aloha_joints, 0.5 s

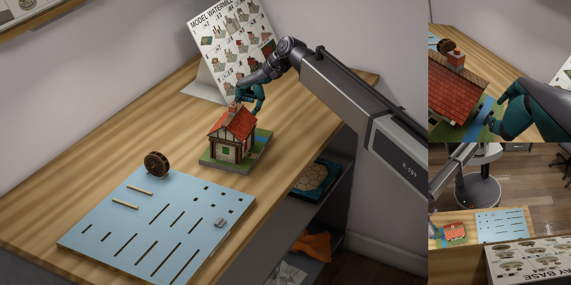R joints 50 94 287 33 -72 -40, 661 -553 949, 4 20 -98, 98 -18 1, 15, tips 16 24 122, 15 71 123, 6 37 86, -9 31 78, -18 32 70. Torso joints 592. Base. Camera 345 1084 1954, 20 -80 -56, -97 -24 -2
[0.875, 1.634, 0.287, 0.574, -1.255, -0.705, 0.16, 0.016, 0.024, 0.122, 0.015, 0.071, 0.123, 0.006, 0.037, 0.086, -0.009, 0.031, 0.078, -0.018, 0.032, 0.070, 0.592, 0.000, 0.000, 0.000]

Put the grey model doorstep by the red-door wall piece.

[0.875, 1.634, 0.287, 0.575, -1.256, -0.704, 0.57, 0.015, -0.003, 0.123, 0.016, 0.101, 0.120, 0.006, 0.036, 0.086, -0.008, 0.032, 0.077, -0.018, 0.033, 0.071, 0.592, 0.000, 0.000, 0.000]
